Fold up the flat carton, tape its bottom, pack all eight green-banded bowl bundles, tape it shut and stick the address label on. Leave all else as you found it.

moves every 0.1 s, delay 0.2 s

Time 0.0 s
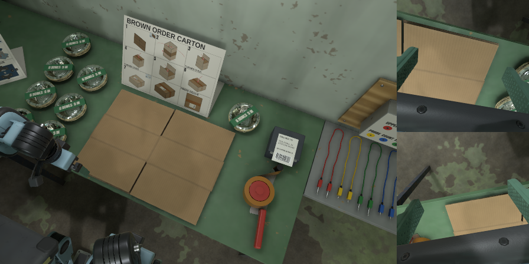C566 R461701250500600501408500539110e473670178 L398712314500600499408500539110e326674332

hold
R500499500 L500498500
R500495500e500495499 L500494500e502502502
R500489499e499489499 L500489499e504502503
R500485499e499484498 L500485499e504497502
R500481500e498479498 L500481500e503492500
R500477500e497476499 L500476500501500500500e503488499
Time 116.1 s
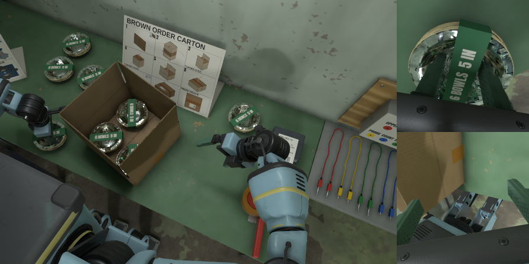C566 R512701321438576520570564468110e538644236 L353755358486599496525500403041e294662362

hold
hold
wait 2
L500495500
L500472500e492485496
L500446500e485475492
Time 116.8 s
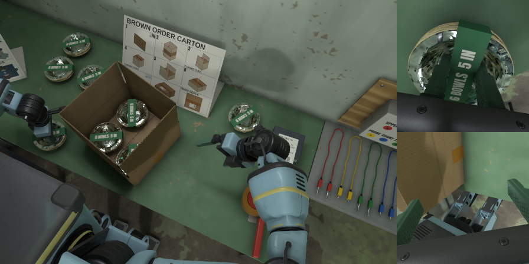C566 R512701321438576520570564468110e538644235 L353754358486599496525500403031e294661361

L500433500e484472490
L499433499
L499433500
L500433500
L502434499499503501500
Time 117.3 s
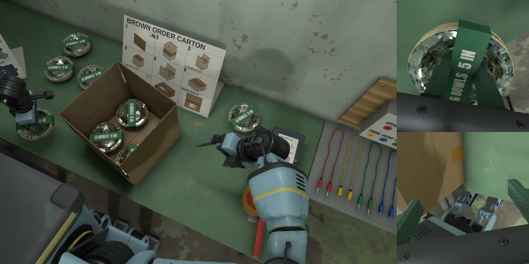C566 R512701321438576520570564469110e538644235 L353721359487599497525500403031e286649356

L507435499500508501500e505474501
L521441500500520501500e519468511
L536450501500533501500
L546466502499543501500
L551481502499548500500
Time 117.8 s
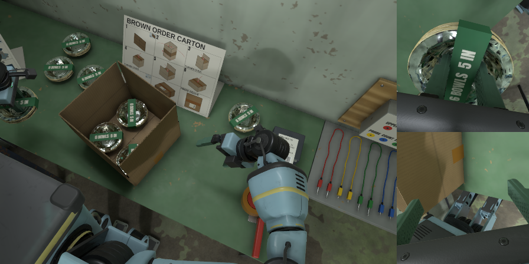C566 R511700321438576520570564469110e538644235 L362689359486599501496501400031e292634359

L553489501500549500500e550485520
L553492501501549500500e550487516
L553494501500549499500e545494513
L553495500500549499500e543500511
L553496501500549500500e543500508
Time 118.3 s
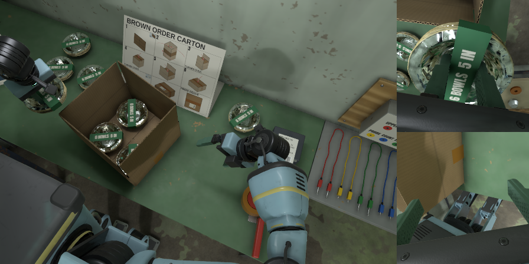C566 R512701321438576520570564468110e538644236 L390682360491599511419499441031e319627369

L553497500500549500500e542501506
L553498500500549500500e541504504
L553499499500549499500e540507502
L554499499501550499500e539507500
L553502499501549499500e539509498
